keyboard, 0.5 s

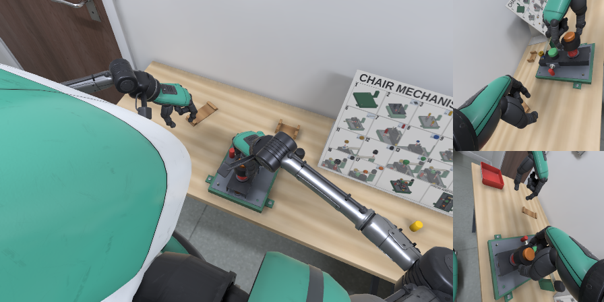R 38 714 418, 1 100 -1, -39 1 92, 27, tips 15 17 124, 14 74 126, 6 43 68, -10 40 61, -21 40 55. L -130 702 549, 1 100 0, -93 0 -36, 21, tips 15 -21 124, 15 -72 125, 6 -44 75, -10 -40 66, -21 -39 60. Base. Camera 1664, -1 84 54, 100 1 0

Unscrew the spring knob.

R> w2 q44 x15 index 1 -1 0 middle 0 0 -4 ring 0 1 -2 little -1 0 -2
